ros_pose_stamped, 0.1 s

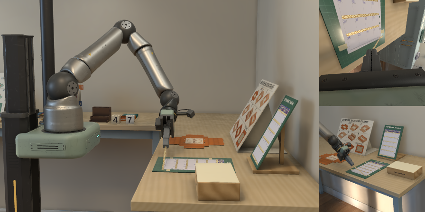R 429 -49 861, -1 -77 -64, 0 -64 77, 0. Camera 545 -1537 1178, -9 99 -12, 100 9 0
pose: {position: {x: 0.4294, y: -0.0491, z: 0.8615}, orientation: {x: 0.906, y: -0.003, z: -0.003, w: 0.424}}
gripper: {position: 0.0000}

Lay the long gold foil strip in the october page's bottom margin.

pose: {position: {x: 0.4298, y: -0.0409, z: 0.8465}, orientation: {x: 0.906, y: -0.002, z: -0.002, w: 0.423}}
